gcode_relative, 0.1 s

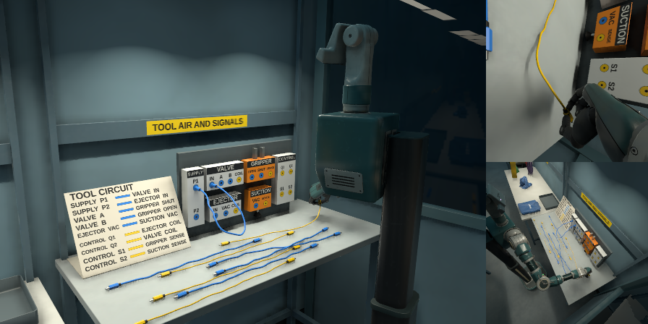R 435 -643 73, 15 -61 -77, 85 49 -22, 2, tips 17 34 106, 18 58 108, 7 44 63, -10 41 57, -22 41 51. Base. Camera -340 1050 661, 58 -79 -21, -81 -59 1

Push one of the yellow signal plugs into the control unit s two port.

G91 G1 X7.3 Y5.8 Z3.3 A-0.5 B1.0 C6.5 S0.1
M100 (middle) 0.0 0.8 -1.0
M100 (ring) 0.1 1.4 -0.9
